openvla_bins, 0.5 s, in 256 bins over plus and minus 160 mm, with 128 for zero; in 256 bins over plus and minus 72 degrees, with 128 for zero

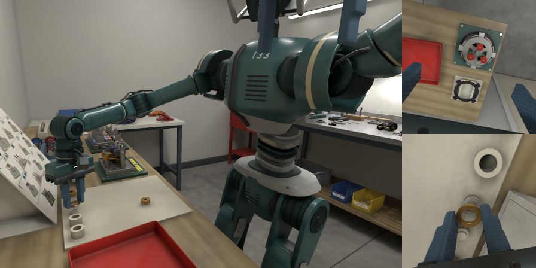R -355 186 661, -4 97 23, -48 18 -86, 29. L 128 -122 305, -3 97 23, 51 21 -83, 110. Base. Camera 379, 3 -97 -23

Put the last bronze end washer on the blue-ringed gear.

128 72 199 128 128 128 2 128 128 128 128 128 128 255 128 128 128
